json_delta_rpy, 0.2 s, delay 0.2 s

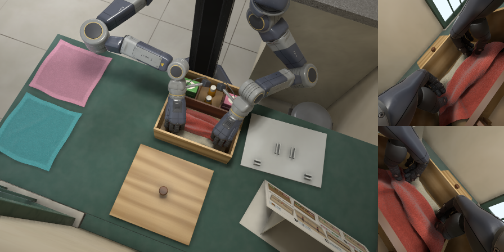R 482 45 40, 9 0 -100, 94 34 8, 7, tips 16 35 123, 22 57 126, 4 57 125, -12 57 122, -29 59 110. L 475 201 41, 8 0 -100, -94 34 -7, 7, tips 15 -34 124, 21 -57 126, 4 -55 125, -12 -56 122, -28 -59 110. Base. Camera 891 154 1130, -36 -6 -93, -33 94 7

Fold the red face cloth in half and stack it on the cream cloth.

{"right": {"position": {"x": -2.7, "y": 0.4, "z": 0.0}, "grip": 0.35, "thumb": {"thumb_x": -0.5, "thumb_y": -7.2, "thumb_z": -0.3}, "index": {"index_x": 0.1, "index_y": 2.4, "index_z": 0.3}, "middle": {"middle_x": 0.1, "middle_y": 2.8, "middle_z": 0.0}, "ring": {"ring_x": 0.0, "ring_y": 4.7, "ring_z": 0.3}, "little": {"little_x": -1.0, "little_y": 4.3, "little_z": 0.5}}, "left": {"position": {"x": -2.1, "y": 0.1, "z": -0.1}, "grip": 0.36, "thumb": {"thumb_x": -0.2, "thumb_y": 6.9, "thumb_z": 0.0}, "index": {"index_x": 0.2, "index_y": -6.3, "index_z": -0.8}, "middle": {"middle_x": 0.0, "middle_y": -2.6, "middle_z": 0.4}, "ring": {"ring_x": 0.0, "ring_y": -4.1, "ring_z": 0.2}, "little": {"little_x": -0.6, "little_y": -4.1, "little_z": 0.0}}}
